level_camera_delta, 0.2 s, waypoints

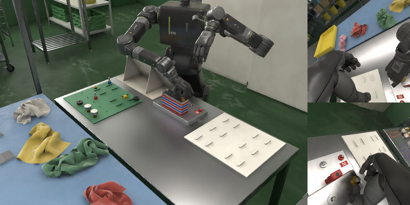R 149 838 1404, 0 100 0, 95 0 -33, 17, tips 17 25 106, 17 69 108, 6 44 72, -10 41 63, -22 40 57. L 223 582 1364, 0 100 0, 58 0 82, 67, tips 15 -5 125, 21 -88 126, 4 -88 125, -12 -88 122, -27 -87 110. Base. Camera 968, -1 52 85, 100 2 0

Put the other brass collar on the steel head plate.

R497454502500499500499t500500500i500500500m500499501r500500502l500500502 L500500500500500500499t500500500i500500500l500497500 B500500500
